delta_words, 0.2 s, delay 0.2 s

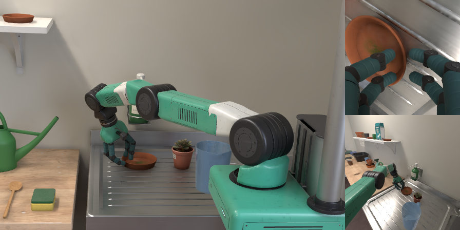R -132 715 1894, 33 91 24, -74 41 -53, 17, tips 18 -16 147, 18 16 146, -18 17 146, -18 -17 147. Camera 752, 2 28 96, 100 -5 0

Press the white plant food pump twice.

R left 20 up 92 away 10 tipaway 4 tipleft 6 open 1t500500500i500500500m500501500r500500500
